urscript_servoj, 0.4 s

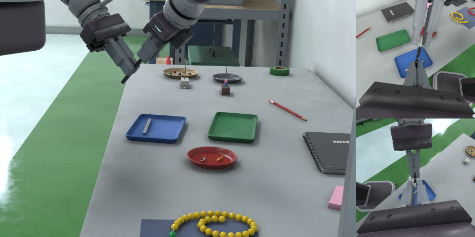R joints 6 36 37 85 71 49 12, 468 -73 975, 10 71 -70, 97 8 21, 13. L joints -7 40 44 76 84 44 18, 473 -19 936, 10 -71 -70, -99 0 -14, 6. Torso joints 807. Camera -375 -872 1201, 73 61 -30, 65 -76 3
servoj([0.1085, 0.6229, 0.6523, 1.4878, 1.2449, 0.8513, 0.2044]) # right
rq_move(220) # right
servoj([-0.1242, 0.7026, 0.7611, 1.3198, 1.4723, 0.7713, 0.3101]) # left
rq_move(239) # left
set_torso([0.807])

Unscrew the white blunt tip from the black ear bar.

servoj([0.1089, 0.6993, 0.5046, 1.5963, 1.2801, 0.8444, 1.1321]) # right
rq_move(255) # left
